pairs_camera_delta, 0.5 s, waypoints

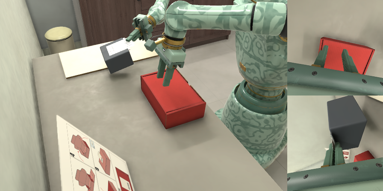R -61 -240 1124, -60 67 -43, 24 67 70, 3. L 65 -56 849, -16 79 59, -36 -60 71, 37. Base. Camera 703, -3 -75 -66

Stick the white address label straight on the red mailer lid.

R: position x=+135 y=+84 z=-111 rotation rx=-2.4 ry=-3.3 rz=+0.6 grip=-3 | L: position x=+2 y=+0 z=+0 rotation rx=+0.0 ry=-0.1 rz=+0.1 | base forward=+0 left=+0 turn_left=+0.0
